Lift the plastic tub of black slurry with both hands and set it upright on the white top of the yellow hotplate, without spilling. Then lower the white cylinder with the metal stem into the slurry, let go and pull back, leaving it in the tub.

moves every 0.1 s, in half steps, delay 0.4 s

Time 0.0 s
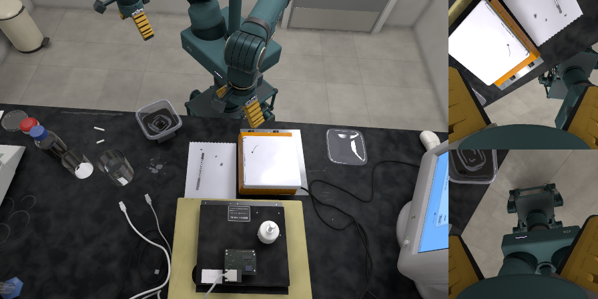C562 R432655442500600500434500575087e445607526 L510655364500600500434500575087e543609442

hold
R499504498 L494504502
R499510496498502501493 L487508505501500502493
R497522493494504502500 L472520511500502504500
R496536489489504504493 L456532514498504505493
R496550482484506504500 L438544523498506507500
R494560479482508504492 L426552526499506509492
R493566475482510504500 L419558528500506511500
R493568475481508505492 L417558529498506511492
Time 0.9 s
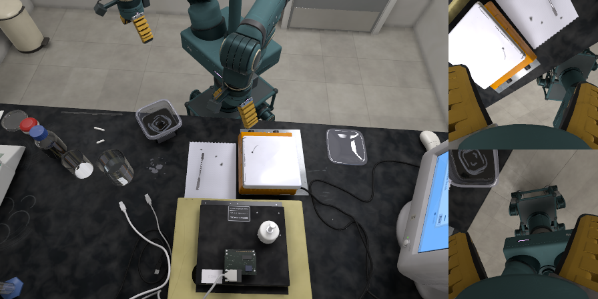C562 R432658441499600498436501577077e445607526 L506658366498600500435499576077e543609442

R493568475481508505500 L417558529498506511500
R492568478481510507491 L417558529498506511491
R493570477481510507500 L415560530500506511500
R495568476481508505492 L417560529500506511492
R495568476481508505500 L419560530498506511500
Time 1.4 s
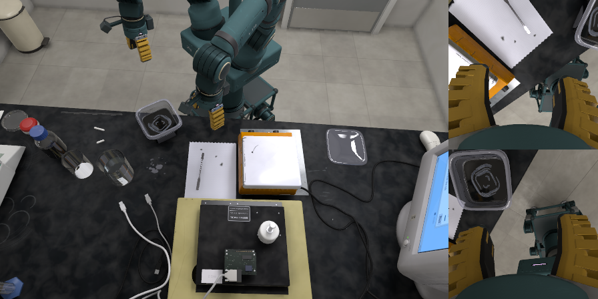C562 R430674435494598482441511580061e444607526 L486672373490599499440495579061e540609441

R497568475479510506495 L421564529498506511495
R500568477479510506500 L425568528498506511500
R502568478481508505500 L431576526498506511500
R503564480483508506500 L445574523498506511500
R504556482485508506500 L460572519499504509500
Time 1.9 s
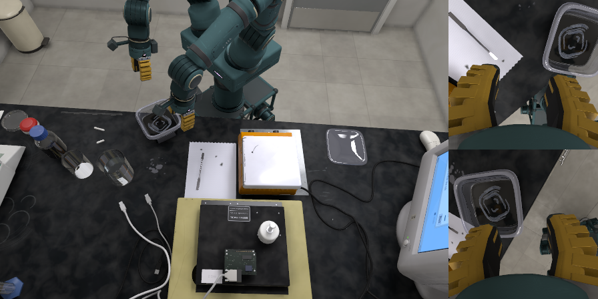C562 R429692429487594467447521582044e444609521 L465688381481598499445490583044e533611436

R503540486489506504500 L479554512500502506500
R504524492493504503500 L490538508500502504500
R501512497494502502500 L497520503
hold
L500500500
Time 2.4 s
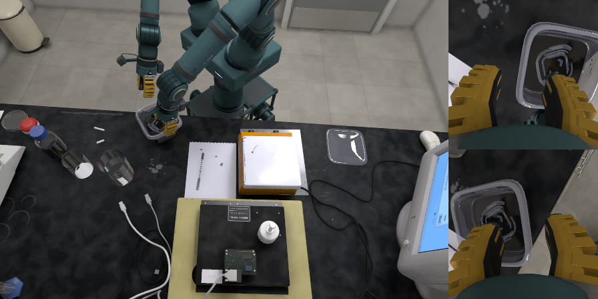C562 R429708423480587455452531582043e450611510 L450706387473596499449486585043e524616430

hold
hold
R501506497 L500506500
R502516495 L498516501
R505530492 L497532503
R510546486 L498548505
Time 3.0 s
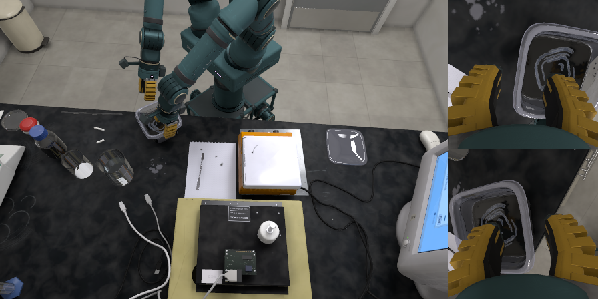C562 R429711423478585452453533581043e455612507 L449710387471596499450486586043e522618428

R511552483 L498554507
R509548484 L498550505
R507534489 L498536505
R505522496 L498524505
R502510499 L499512503
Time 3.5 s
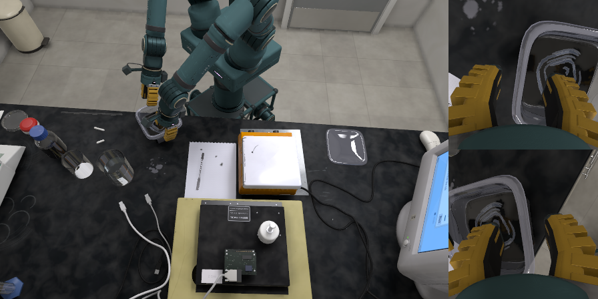C562 R431718420478585452452533581043e457615502 L449718388471596499450486586043e520619426

R500504500
hold
R500500500500500500460 L500500500500500500460
R500500500500500500460 L500500500500500500460
R500500500500500500460 L500500500500500500460
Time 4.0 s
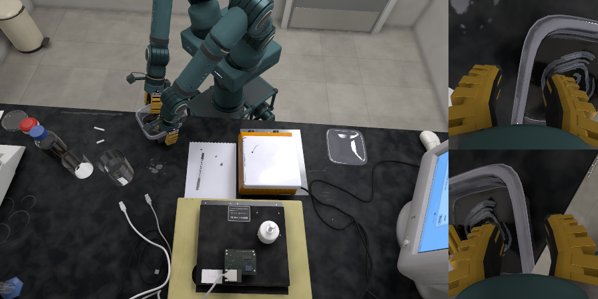C562 R432725418478585452453533581043e461619494 L448725389471596499450486585043e517623423

R500500500
R500500500500500500464
L500500500500500500468
hold
hold
hold
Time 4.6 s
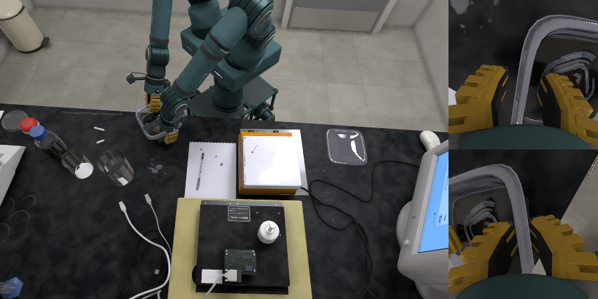C562 R432725418478585452452534581006e461619494 L448725389471596499450486586020e517623423

R499496503 L503494497
R499490503 L503488497
R499476503 L503476497
R497462503 L501462497
R497452503 L501454497
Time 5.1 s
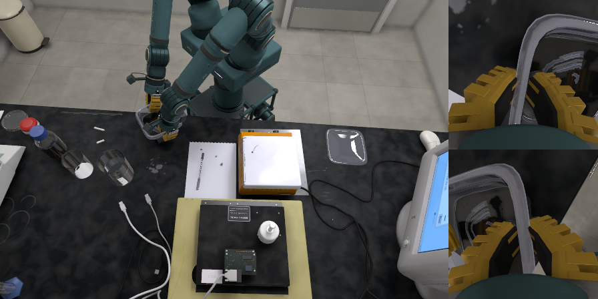C562 R432725418479585451452534581006e461619494 L448725390471596500450485585007e517623422

R497450503 L501450497
R498458501 L503460497
R498470501 L503470497
R498482501 L503484497
L501492497
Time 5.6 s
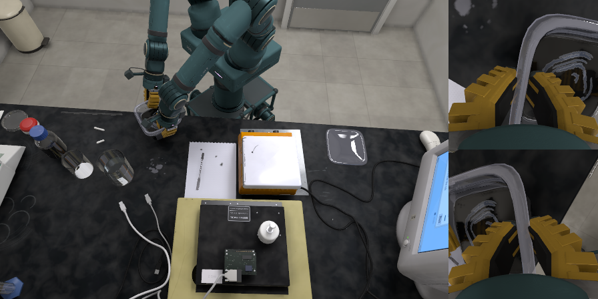C562 R432718418479585452452534581006e459616498 L448718390471596500450485585007e519620425

hold
hold
R499490503 L503490497
R499482503 L503482497
R501466502 L505468496
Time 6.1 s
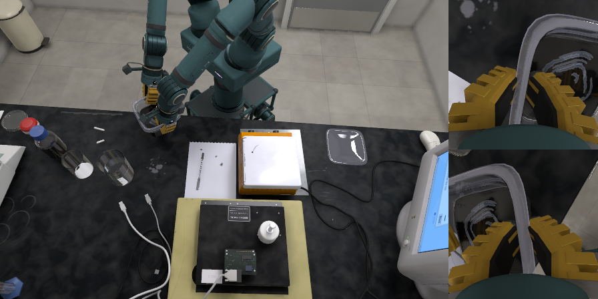C562 R432713418479585452452534581006e457614503 L448713389471596500450485585007e521618427

R503454501 L507454497
R511436496e485484535 L516438492
R522428492503500501500e489484534 L527428486
R542424480503498501500e505486524 L548426475497498499500
R562434471 L569436468497496499500
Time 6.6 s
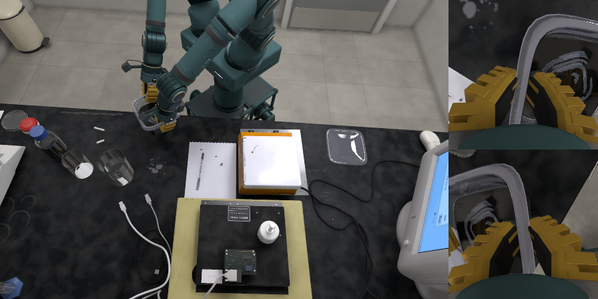C562 R433708418479585452452534581006e456613504 L448709389471596500450485585007e522617428

R578454462500496500500 L585454460
R587472459500496500500 L595472456497496499500
R589486458 L596488455497496499500
R589492458503496501500 L598494455497496499500
R591496457 L601496456497496499500
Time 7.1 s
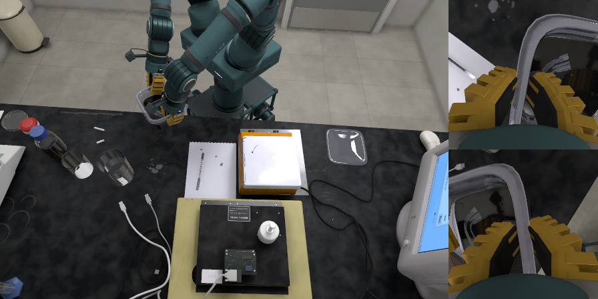C562 R443692413479585452451534581006e456610510 L459692385471596499449485585007e531612435

R593496457501496502500 L601498456497496499500
R595496456501496502500 L602498453497496499500
R591496457500496500500 L598498455497496499500
R589496458500496500500 L598496455496496500500
R590496460 L599496456495496498500
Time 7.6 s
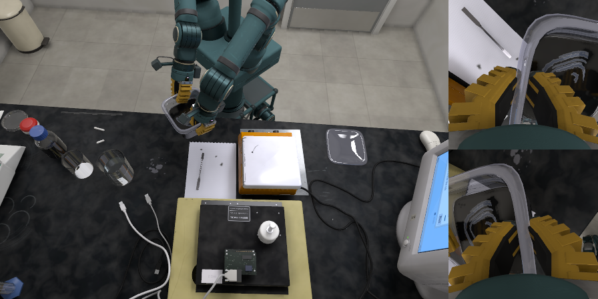C562 R466690401481585451449534579006e467612503 L483690374471596499446485583007e540611439

R593496459501496502500 L601496456497496497500
R593496459503496501500 L601498456497496499500
R593496457502496499500 L600498454497496499500
R591496457500496500500 L598498455497496497500
R591496457500496500500 L599498456497496497500
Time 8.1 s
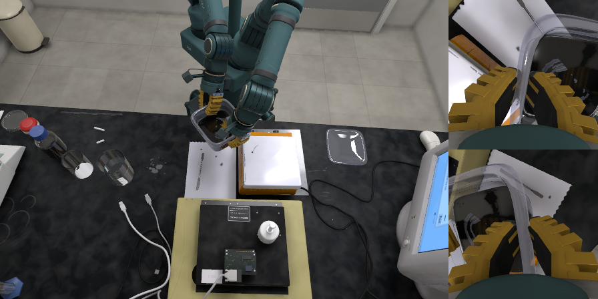C562 R490690390483585450446534577006e480619493 L508690363470595497443485581007e545611439

R589496458501496502500 L597498457497494499500
R582500463 L590500460
R573504466 L580504463
R557514476 L562516472
R537524484 L542526480
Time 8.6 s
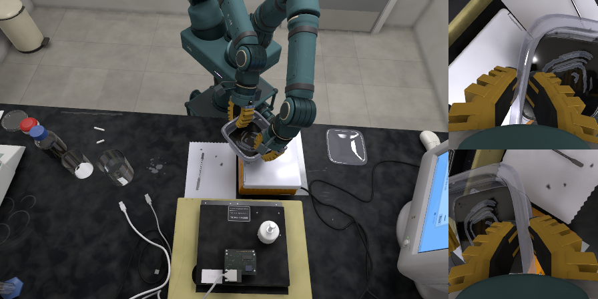C562 R513690378485585450443534575006e492632482 L532690352471596497441485579007e548615434

R519526493 L526526488
R507522497 L512522493
R503514501 L507516497
R499508503 L504510499
hold
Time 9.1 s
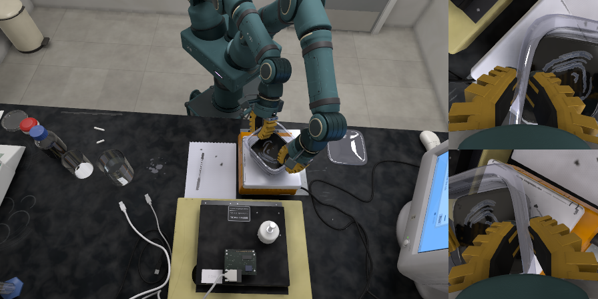C562 R529695371485585450442534575006e503649474 L548695345470595496440484578007e550621426

hold
hold
R500500500500500500500 L500500500500500500500
hold
hold
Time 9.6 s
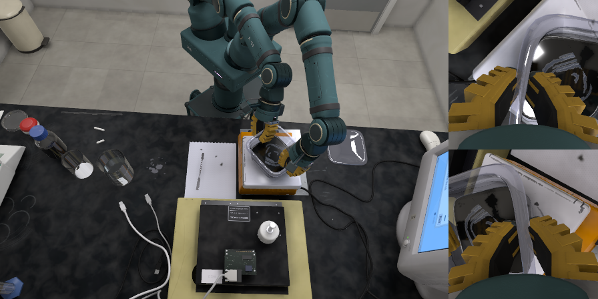C562 R530698371485585449442534574006e504652473 L549698344471596496440484578007e551622424

hold
R500500500500500500500 L500500500500500500500
hold
hold
hold
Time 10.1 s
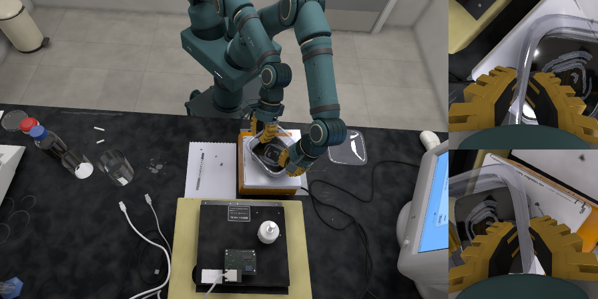C562 R530698370486585449442535574005e504652473 L549698344470595497440483578007e551622424

R501498502503500501527 L500498500497500499527
hold
hold
hold
R501500502500500500500
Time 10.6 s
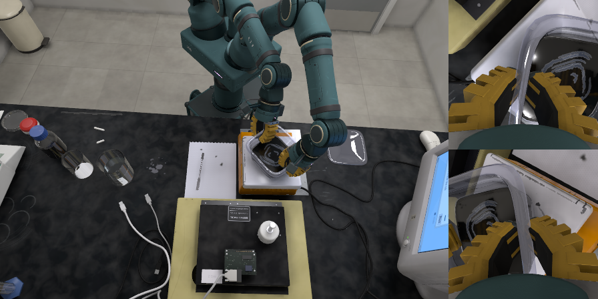C562 R530698370486585448442535574005e504651473 L549698344469595498440482578006e551623424

R500502500
hold
R497494503501500502500 L502496499497500499500
R493482509503500501500 L503486497495500498500
R489460515503500501500 L504470494
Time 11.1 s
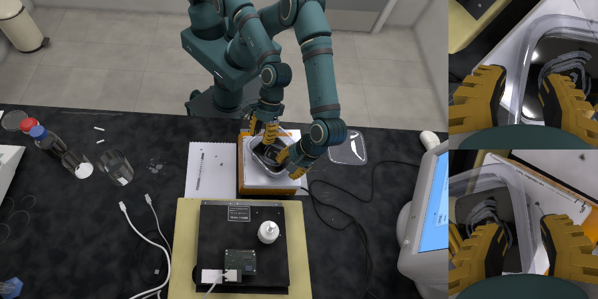C562 R530698370486585449442535574036e504652473 L549698344470595497440483578036e551623424

R484438519 L504452494
R478430521501498502500 L505444492497494499500
R469432525499492503503 L505442490495484498500
R460448526498482505500 L500450487493478498500
R459464522496472508507 L494462485494478500503
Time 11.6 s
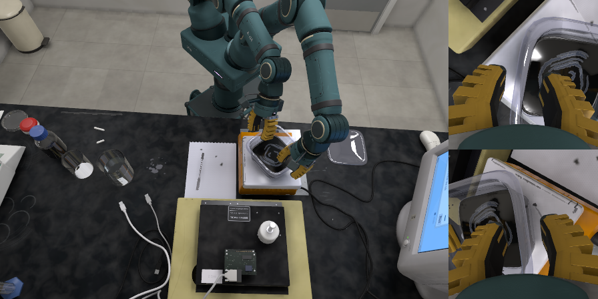C562 R528692372485585450442534574036e503648474 L549694343471596495440486578037e551621425

R458482518497466510500 L492474478494478500500
R457490516498464511506 L488480473492476501504
R453492518496464512500 L482484470491476499500
R452492520495464510503 L481490471491476499507
R451494518495464510500 L482496468493476498500
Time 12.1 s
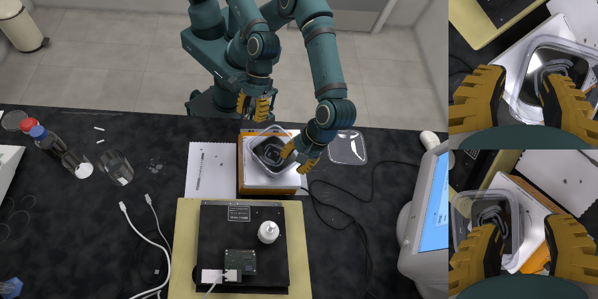C562 R519678378489583446430532564044e495633482 L549681340473595486428490569037e550619429

R453494518495462510504 L481500467494476500500
R455494517495464510500 L482500468492478501500
R453492518495464510504 L481502471491478499500
R451494518496462512500 L480500469491476499500
R453496518498462511504 L479500467493476498505
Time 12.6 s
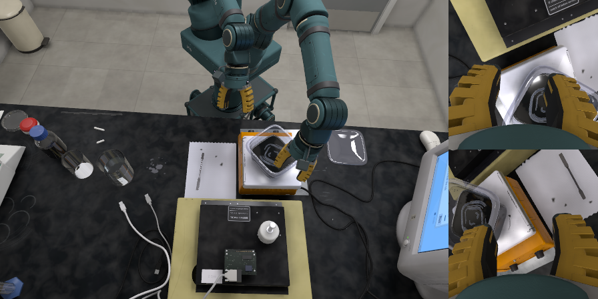C562 R507677383499581441410526536059e481622490 L545678332478594475415494552045e548619428

R453496518497464510500 L481500467493476498500
R455494517495464510500 L482502470491478499500
R453494518495464510500 L481502471492478501500
R453494518495464510500 L480500469492478501500
R453496518497464510500 L480502469493478498500
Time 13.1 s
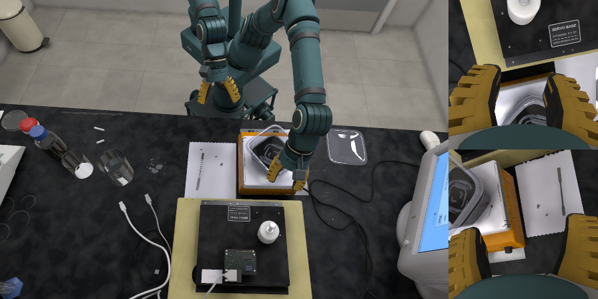C562 R495675388512579440401517503070e464618495 L540678324485592465406497534045e544620425

R453494518498462511500 L480500469493476498500
R457494516497466510500 L483500472493478498500
R461496515496468508500 L484500474494480500500
R472498511496476508500 L489502481494486500500
R481498507498484505500 L493500486496490500500
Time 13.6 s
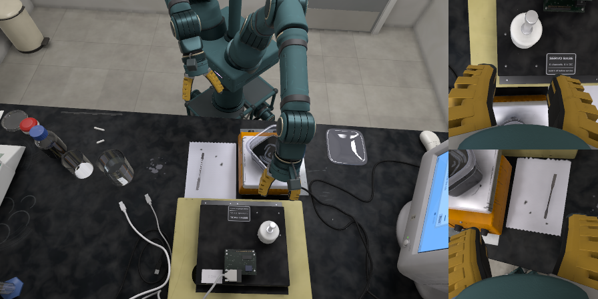C562 R483674393523578442405507471070e447619499 L535679316493590456401499514052e539622422

R491498505499492503500 L497500493
R496500501
hold
hold
L500500500
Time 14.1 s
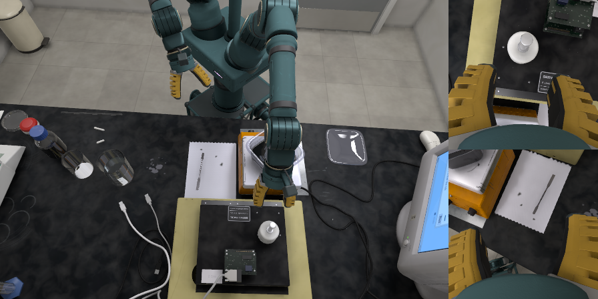C562 R475673396531579446413500450070e436622502 L532679311500588452400500500052e534625418

L499506492
L500516478500500500492
L500530461
L500540449500500500489
L500540449
L502532459
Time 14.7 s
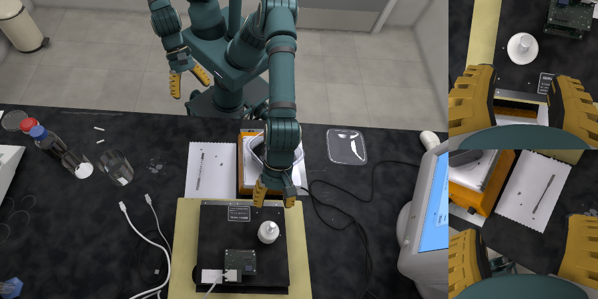C562 R475673396531579446413500450070e435622502 L531679310500587452400500500052e534626418

L500520472
L502514482
hold
hold
L500498500
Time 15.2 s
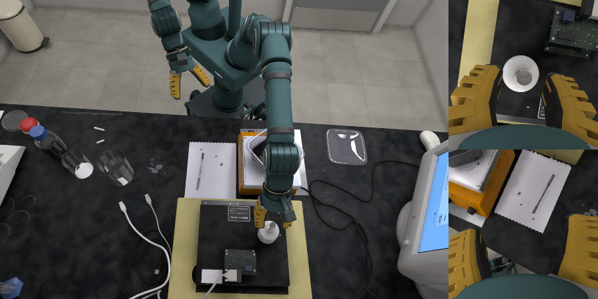C562 R475673396531579446413500450070e435622502 L532688299500588452400500500042e532638407

L500498500500500500460
L500500500500500500460
L500502500500500500460
L500500500
hold
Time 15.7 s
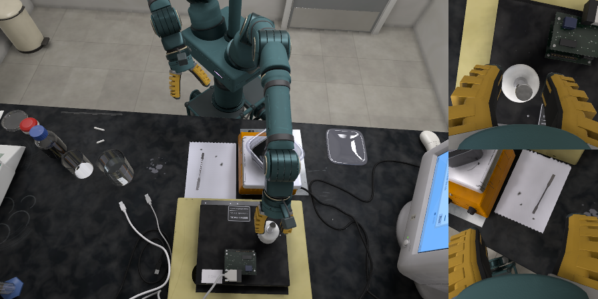C562 R475673396531579446413500450070e435622502 L532689297500588452400500500042e531641405

L500500500500500500476
hold
hold
L500500500
L500492500
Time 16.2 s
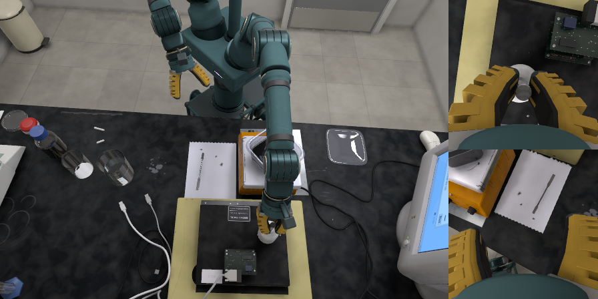C562 R475673396531579446413500450070e435622502 L532689297500588452400500500009e531641405

L499478498
L499456498
L500442500
L501448502
L501464502
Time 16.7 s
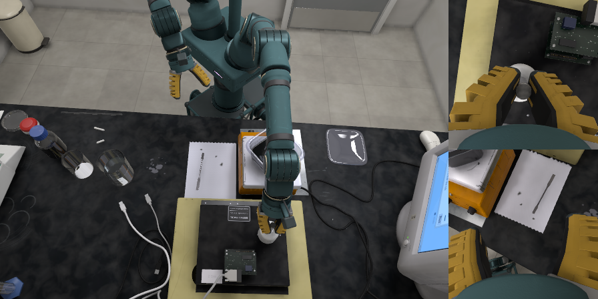C562 R475673396531579446413500450070e435622502 L532689297500588452400500500008e531641405

L500482500
hold
hold
hold
L501490504
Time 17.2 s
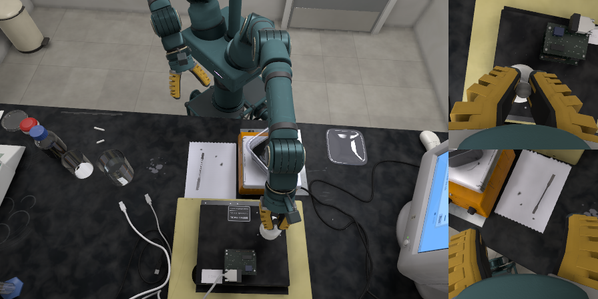C562 R475673396531579446413500450070e435622502 L532678297500588452400500500007e531641405

L502476510
L500456523
L501440538
L504434562
L511442586
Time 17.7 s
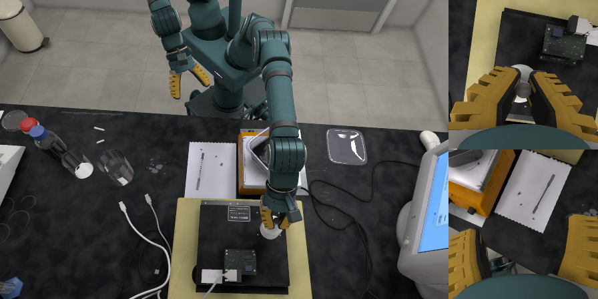C562 R475673396531579446413500450070e435622502 L532676297500588452400500500007e532641405

L513458602
L514476610
L514492610
L515498608
L514500612
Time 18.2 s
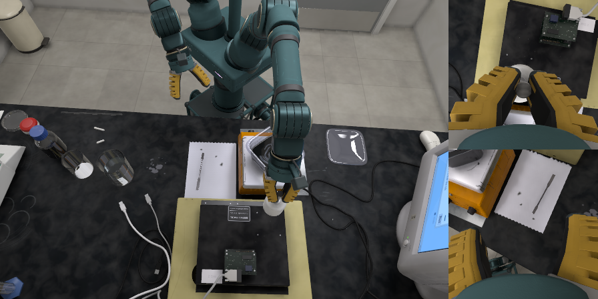C562 R475673396531579446413500450070e435622502 L533662312500587451400500500007e534626418

L514502610
L513516604
L512532594
L509556563
L502570529
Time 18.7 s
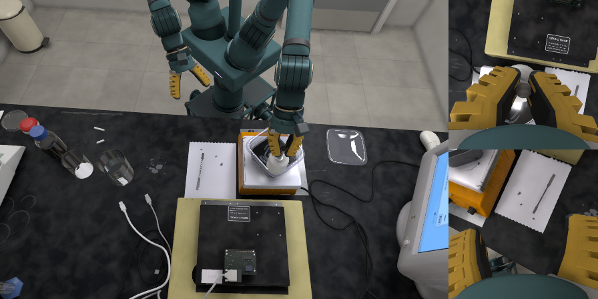C562 R475673396531579446413500450070e435622502 L537660341500587451400500500007e547609445

L500572506
L500556500
L501540502
L501530502
L500528500
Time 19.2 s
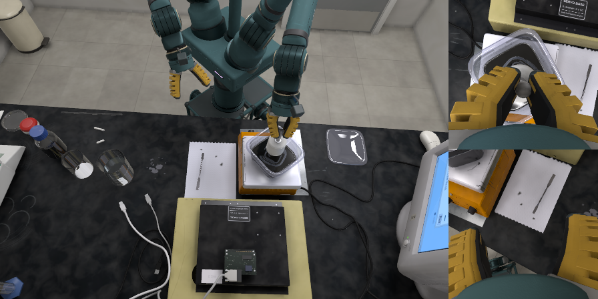C562 R475673396531579446413500450070e435622502 L539673357500587452400500500007e558606460

L500528500
L500528500
L500526500
L500522500
L500518500
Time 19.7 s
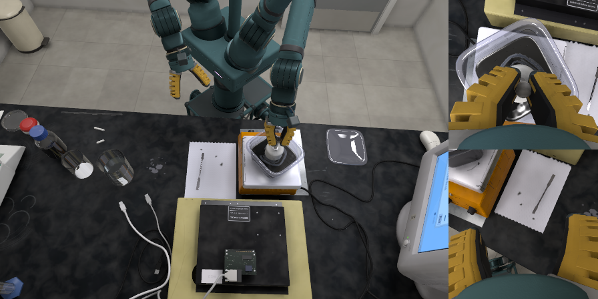C562 R475673396531579446413500450070e435622502 L539683357500588452400500500007e556606457

L500510500
hold
L500504500
hold
L500500500
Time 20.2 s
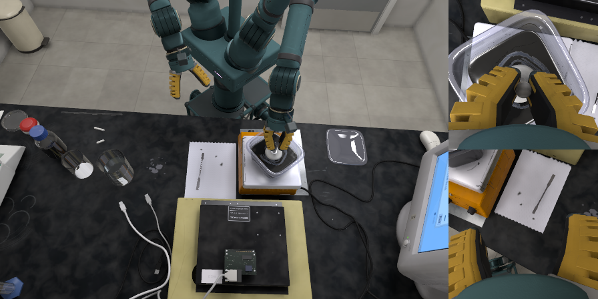C562 R475673396531579446413500450070e435622502 L539688357500587451400500500007e554607454

hold
hold
hold
L500500500500500500534
hold
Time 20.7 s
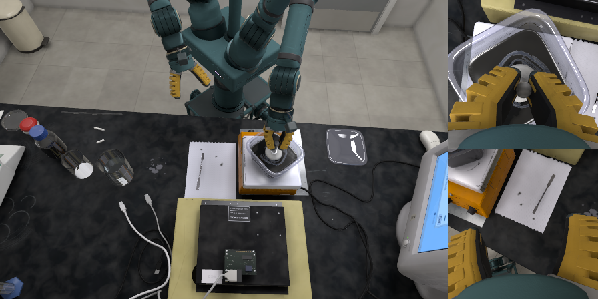C562 R475673396531579446413500450070e435622502 L539689357500588452400500500007e554607454

hold
hold
hold
hold
hold
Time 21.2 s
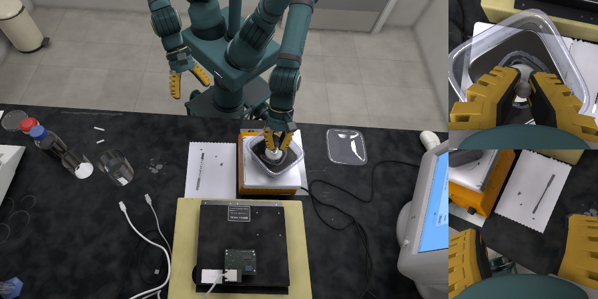C562 R475673396531579446413500450070e435622502 L539689357500588452400500500007e554607454

L500496500
L500488504
L499470509
L499450515500500500504
L501428519
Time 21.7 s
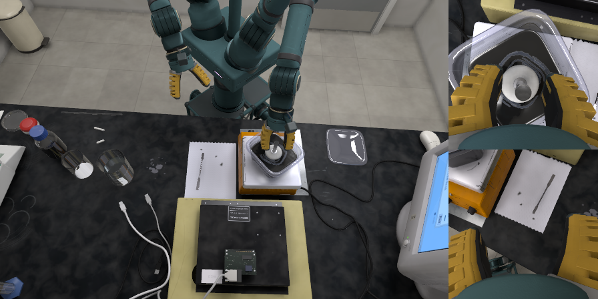C562 R475673396531579446413500450070e435622502 L539689357500588452400500500042e554607454

L500416523500500500517
L501408525
L501410525500500500509
L500418522
L498432518
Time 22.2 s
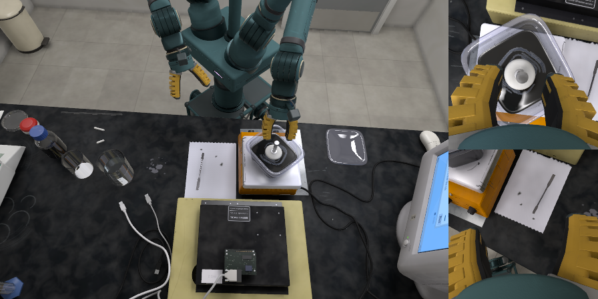C562 R475673396531579446413500450070e435622502 L539677361500587452400500500048e558606460

L499450513
L501470508
L499486503
L500496500
hold
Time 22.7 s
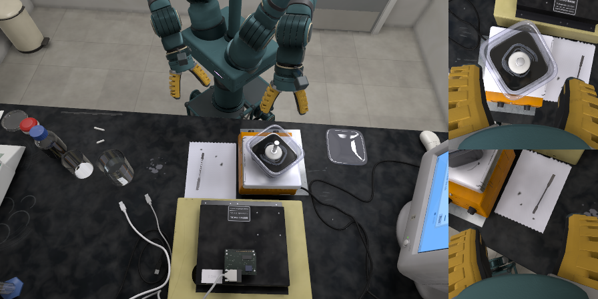C562 R475673396531579446413500450070e435622502 L539656367500587451400500500069e564606470

hold
L500500500
hold
hold
hold
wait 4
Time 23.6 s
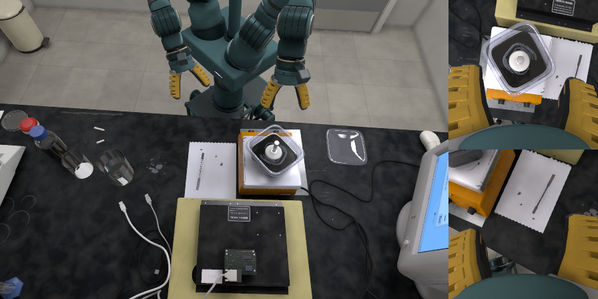C562 R475673396531579446413500450070e435622502 L539653367500587451400500500069e564606472

hold
hold
hold
hold
hold
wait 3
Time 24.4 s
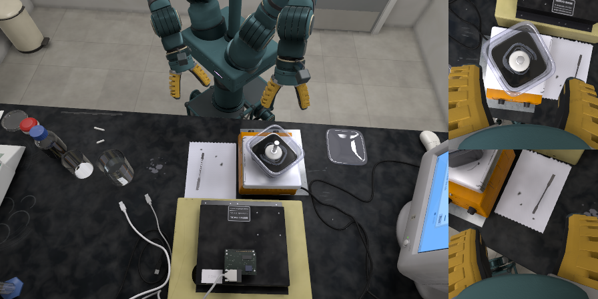C562 R475673396531579446413500450070e435622502 L539653367500587451400500500069e564606472

done
